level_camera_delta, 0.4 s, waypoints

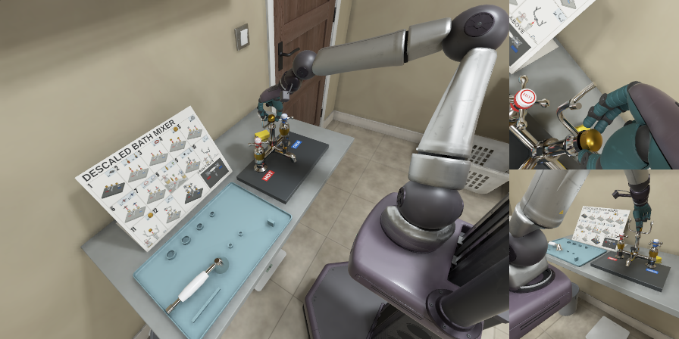R 20 476 739, 3 99 14, -90 -3 43, 25, tips 14 27 124, 24 67 126, 6 68 126, -10 40 62, -21 39 56. Base. Camera 1504, -6 71 71, 100 9 0

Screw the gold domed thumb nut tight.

R502496504500431502481t501508499i499493499m500496499r500499504l500500504 B500500500
